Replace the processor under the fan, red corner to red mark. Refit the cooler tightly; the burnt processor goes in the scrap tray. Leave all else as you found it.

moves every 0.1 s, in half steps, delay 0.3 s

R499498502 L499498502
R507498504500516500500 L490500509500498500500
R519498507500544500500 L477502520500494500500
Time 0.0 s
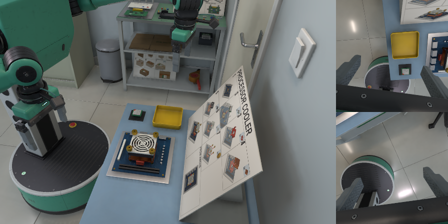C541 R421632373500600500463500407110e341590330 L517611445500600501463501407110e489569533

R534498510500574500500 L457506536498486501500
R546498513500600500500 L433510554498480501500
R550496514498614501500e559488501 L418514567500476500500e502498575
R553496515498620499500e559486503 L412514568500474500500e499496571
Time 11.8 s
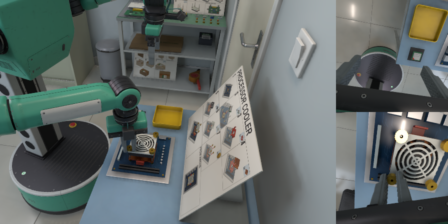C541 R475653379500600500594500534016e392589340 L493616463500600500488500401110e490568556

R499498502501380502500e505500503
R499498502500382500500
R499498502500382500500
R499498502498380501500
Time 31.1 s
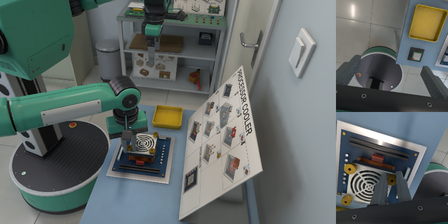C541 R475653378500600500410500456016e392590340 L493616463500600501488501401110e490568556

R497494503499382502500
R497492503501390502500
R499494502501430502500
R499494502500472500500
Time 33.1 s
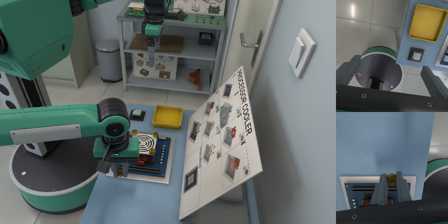C541 R472654354500600500400500504016e382590336 L493616463500600501488500401110e490568556

R499536502500548500500
R497524503500518500500
R499510502
hold
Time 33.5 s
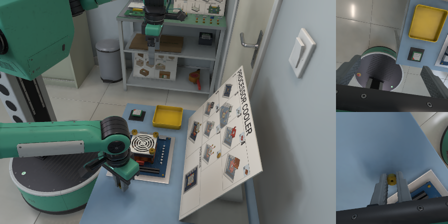C541 R472667353500600500423500564016e382595336 L493616463500600501488500401110e489568556

hold
R499498502500500500511
hold
hold
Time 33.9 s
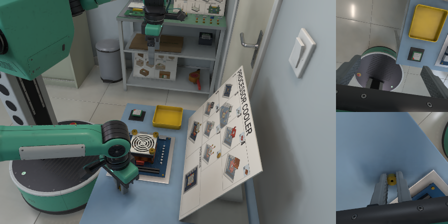C541 R472669354500600500425500566016e382597336 L493616463500600500488500401110e490568556

hold
R499490502500510500500
R498476501500528500500
R498456501499556498500
R499434502499586498500e498472501
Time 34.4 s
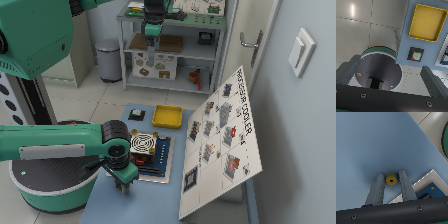C541 R472669354500600500425500566027e382597336 L493616463500600501488500401110e490568556

R502420506499608498500e502466501
R505422509500616500500e507468504
R513434517500616500500e519476509
R522448525500614500500e531480514
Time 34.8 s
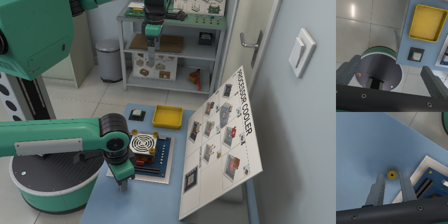C541 R471662354500600500455500589027e381594336 L493616463500600501488501401110e490568556

R532462536500614500500e541480519
R542476548499616498500
R550486556499618498500
R554494561499616498500
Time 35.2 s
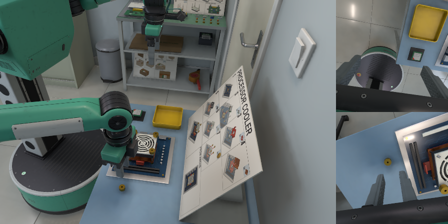C541 R474648356500600500536500593027e384588337 L493616463500600501488501401110e490568556

R554500561499616498500
R551504558499616498500
R540514544501606498500e552504533
R523528529501590498500e532504522
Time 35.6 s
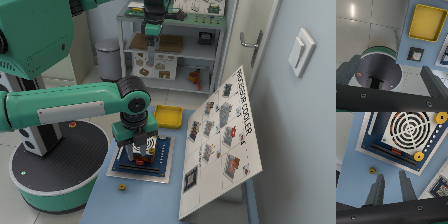C541 R484645367500600500593500537027e395585342 L493616463500600501488500401110e490568556

R508534512501572498500e516512510
R501532504500556500500
R498522501500536500500
R498512501500516500500
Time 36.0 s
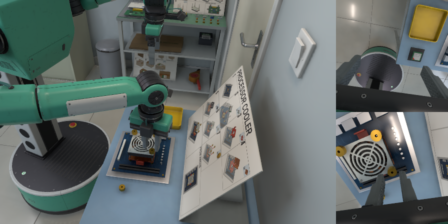C541 R493648376500600500593500462027e405585349 L493616464500600500488500401110e490568556

hold
hold
hold
R498496501500454500482
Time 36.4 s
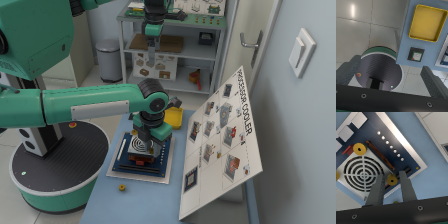C541 R493654376500600500578500438027e406588349 L493616463500600500488500401110e489568556

R496496501500408500500
R496498501500388500500
R498498501498386501500
R498498501498384501500
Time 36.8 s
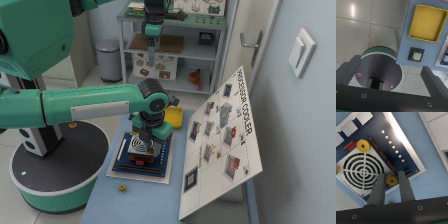C541 R493653377500600500590500456016e406588349 L493616463500600500488500401110e489568556

R498498501500382500500e505502503
R500498500500384500500
R500498500498384501500
R500498500498386501500
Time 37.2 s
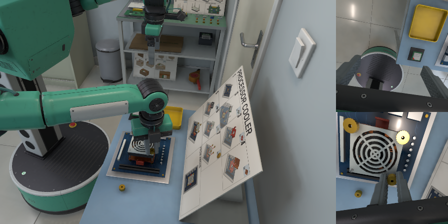C541 R493653377500600500593500536016e405589348 L493616463500600500488500401110e489568556

R500498500498386501500
R501498502498384501500
R501498502498384501500
R501498502498386501500e506500505
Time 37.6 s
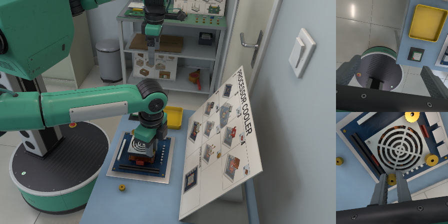C541 R493653376500600500536500593016e405590348 L493616463500600500488500401110e490568556

R501498502498384501500
R501498504499384502500
R501498504498384501500
R499498504500384500500
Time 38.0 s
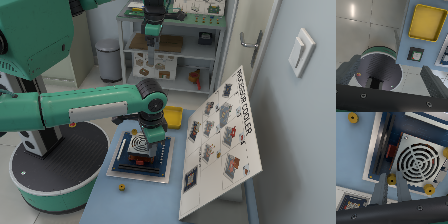C541 R493653376500600500456500590016e405590348 L493616463500600500488500401110e489568556

R499498504500386500500
R499498504501384502500e503500503
R499498504501384502500
R499498504499384502500
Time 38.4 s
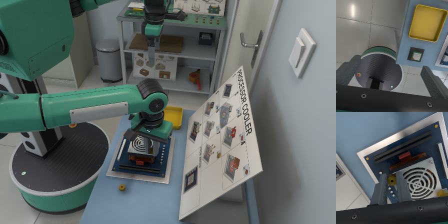C541 R493653376500600500404500527016e405591348 L493616463500600500488500401110e489569556

R497498505498384501500
R497498505499384502500
R497498505501384502500
R497498505501384502500
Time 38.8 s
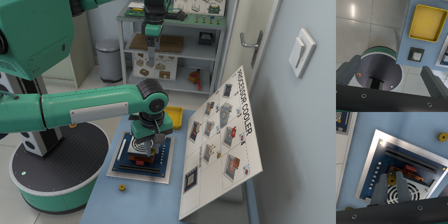C541 R493653376500600500415500447016e405591348 L493616463500600501488501401110e489568556

R497498505499392502500e506500505
R497498503499430502500
hold
hold
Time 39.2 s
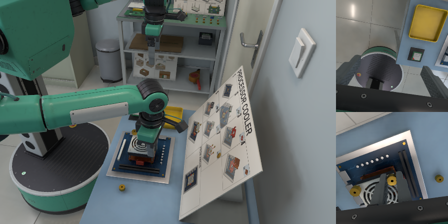C541 R493653376501600500481500402016e405592348 L493616463500600500488500401110e489568556

hold
R497498503500548500511
R497498503500596500500
R496498501500618500500
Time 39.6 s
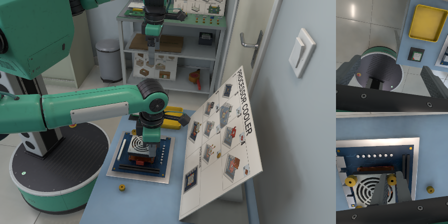C541 R493653376500600500502500400016e405592348 L493616463500600501488500401110e490568556

R498498501500620500500e506496505
R498498501499618498500
R499496502501618498500
R498498501501618498500
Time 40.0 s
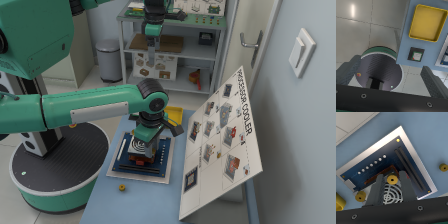C541 R493653376500600500441500419027e405592348 L493616464500600500488500401110e490568556

R498498501502620499500
R498498501500620500500e508496506
R499498502500620500500
R499498502499620498500
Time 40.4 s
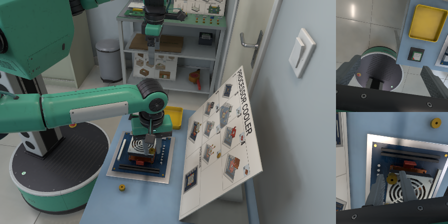C541 R493653376500600500400500491027e405591348 L493616463500600500488500401110e490568556

R498496501499618498500
R498498501499618498500
R498498501501618498500e505498503
R499498502501620498500
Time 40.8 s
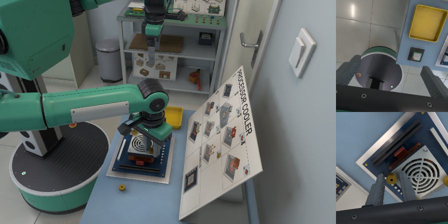C541 R493653376500600500429500570027e405591348 L493616463500600500488500401110e489568556

R498496501499620498500
R498498501500618500500
R498498501500618500500e506498505
R499498502499620498500
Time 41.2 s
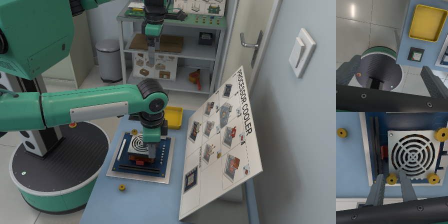C541 R493653376500600500506500600027e405590348 L493616463500600500488500401110e490568556

R499498502499620498500
R498498501501620498500
R498498501502620499500e506494505
R498498501500618500500
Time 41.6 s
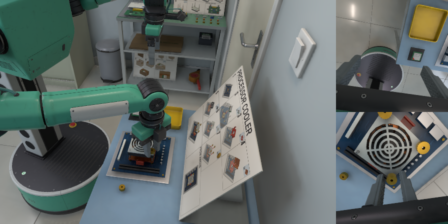C541 R493653376500600500579500561027e405589348 L493616463500600500488500401110e490568556

R499498502500618500500
R498498501499620498500
R498498501499612498500
R498496501500572500500
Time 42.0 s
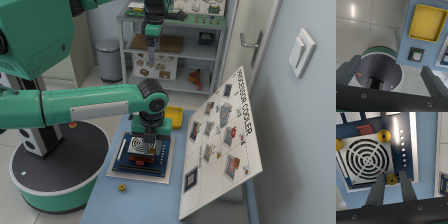C541 R493653376500600500598500480027e405588349 L493616463500600500488500401110e489568556

hold
R499498502500504500500
hold
hold
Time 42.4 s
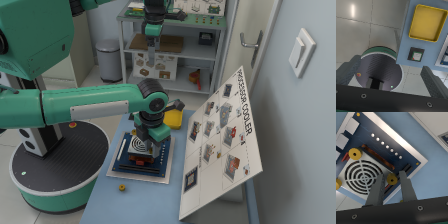C541 R493653376500600500566500425027e405588349 L493616463500600500488500401110e489568556

R498498501500452500482
R498498501500404500500
R498498501500382500500e505502503
R498498501500380500500
R498498501499382502500
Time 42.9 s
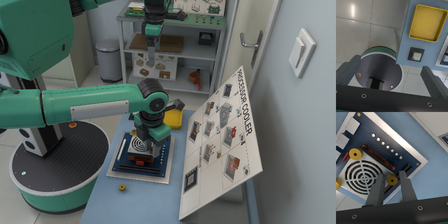C541 R493653376500600500574500433019e405588349 L493616463500600500488500401110e489568556

R498498501499380502500
R498498501500380500500
R498498501500380500500
R498498501500380500500
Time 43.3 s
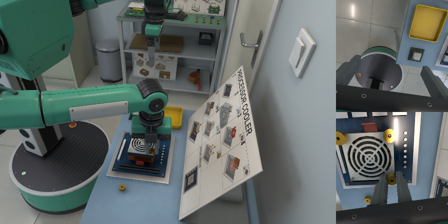C541 R493653376500600500599500512016e405589349 L493616463500600500488500401110e489568556

R498498501498382501500e507502504
R498498501498380501500
R499498502498380501500
R499498502498380501500
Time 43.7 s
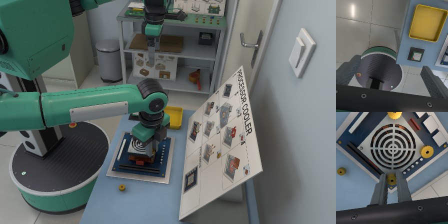C541 R493653376500600500555500583016e405590348 L493616463500600500488500401110e489568556

R499498502499380502500
R499498502499380502500
R499498502500382500500e507502504
R499498502500382500500
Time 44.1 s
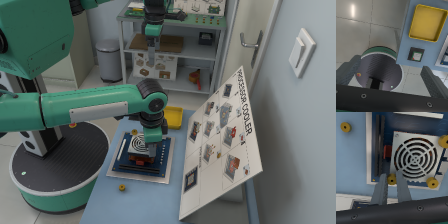C541 R493653376500600500473500596016e405590348 L493616463500600501488500401110e490568556

R499498502500380500500
R499498502501380502500
R499498502499380502500
R499498502499382502500
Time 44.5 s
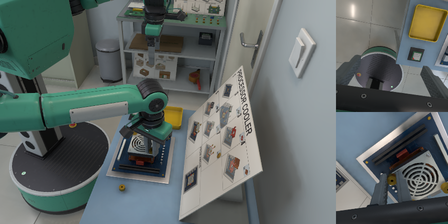C541 R493653376500600500410500543016e405591348 L493616463500600500488500401110e490568556

R497498503498380501500
R497498503500380500500e506498505 Le499502498
R497498503499382502500
R497498503499380502500
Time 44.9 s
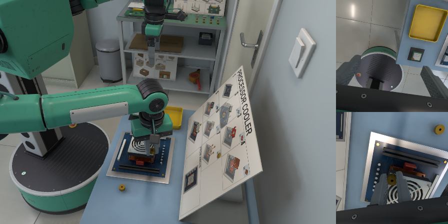C541 R493653376500600500408500460016e405592348 L493616463500600501488500401110e490568556

R497498503499386502500
R497498503499428502500
R497498503499472502500
hold
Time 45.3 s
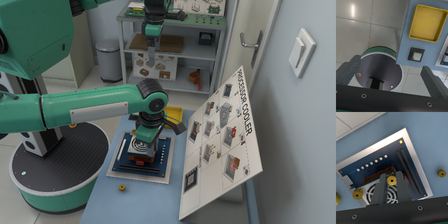C541 R493653376501600500471500404016e405591348 L493616463500600501488500401110e489568556

R497498503500500500500
hold
R497498503500510500511
R497498503500550500500
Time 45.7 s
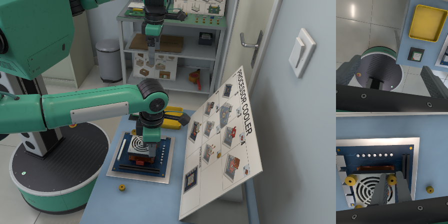C541 R493653376500600500503500400016e405592348 L493616463500600501488500401110e489568556

R497498503500592500500
R498498501499616498500
R500498500501618498500e501496502
R498498501501618498500
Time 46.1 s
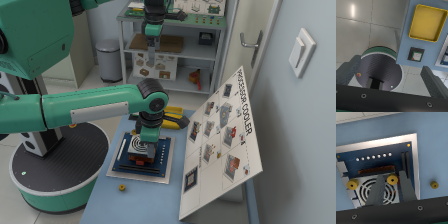C541 R493653376500600500481500402027e405592348 L493616463500600500488500401110e489568556

R498498501500620500500
R498496501500620500500
R498498501500620500500
R498498501501618498500
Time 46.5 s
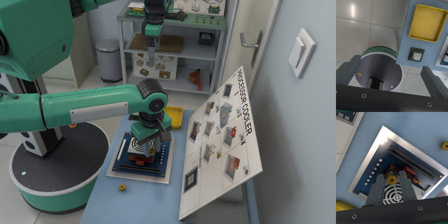C541 R493653376500600500413500450027e405591348 L493616463500600500488500401110e489569556

R498498501501620498500
R498498501499618498500e507494504
R498498501500620500500
R499498502499620498500
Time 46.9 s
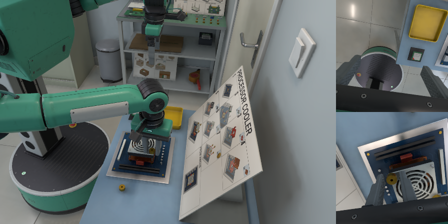C541 R493653376500600500406500533027e405591348 L493616463500600500488500401110e489568556

R498500501499620498500
R500496500499620498500
R499496502501620498500e503496503
R499498502502618499500
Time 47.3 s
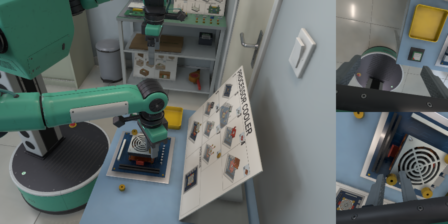C541 R493653376500600500464500593027e405590348 L493616464500600501488500401110e490567556

R498498501500618500500
R498496501500620500500
R498498501499620498500
R499498502499620498500
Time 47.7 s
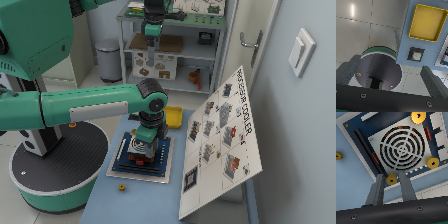C541 R493653376500600501547500588027e405590348 L493616463500600500488500401110e489568556

R499498502499618498500e503494503
R499498502502620499500
R498496501502620499500
R498498501500618500500
